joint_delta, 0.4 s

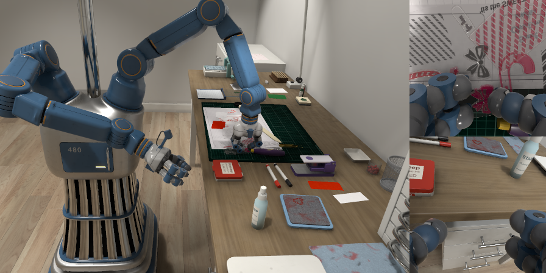R joints -1 91 48 97 10 -25 -15, 417 339 816, 29 86 -42, 95 -23 19, 55, tips 0 -40 116, 15 38 117, -16 39 117. L joints 76 29 11 105 -35 35 -127, 169 586 768, -12 0 -99, -4 100 1, 12, tips 0 20 107, 15 -14 110, -15 -15 109. Torso joints 108. Camera 1245 309 1345, -89 10 -44, 8 99 5

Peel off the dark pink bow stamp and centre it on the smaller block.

R498500500498501500500501t500499500i500500500m500500500 L501507501497502502497499t500501500i500504500m500501500
